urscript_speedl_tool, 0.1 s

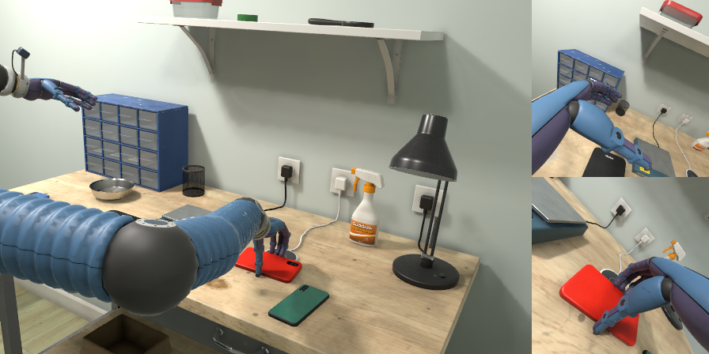R 37 581 1133, 14 95 26, 46 -30 84, 72, tips 16 -13 143, 22 74 142, 6 75 143, -10 67 137. L -490 240 1337, 91 42 3, 4 0 -100, 116, tips 15 27 139, 23 -111 142, 6 -111 142, -11 -111 137. Camera 611, 2 30 95, 100 -5 0

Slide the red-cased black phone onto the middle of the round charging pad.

speedl(in_tool([-0.003, 0.021, 0.006, -0.06, -0.02, -0.02]), a=5) # right
rq_move(128) # right
set_thumb([0.000, 0.000, 0.000]) # right
set_index([0.000, 0.000, 0.000]) # right
set_middle([0.000, 0.000, 0.000]) # right
set_ring([0.000, 0.000, 0.000]) # right
speedl(in_tool([0.000, 0.000, 0.000, 0.00, 0.00, 0.00]), a=5) # left
rq_move(0) # left
set_thumb([0.000, 0.000, 0.000]) # left
set_index([0.000, 0.000, 0.000]) # left
set_middle([0.000, 0.000, 0.000]) # left
set_ring([0.000, 0.000, 0.000]) # left
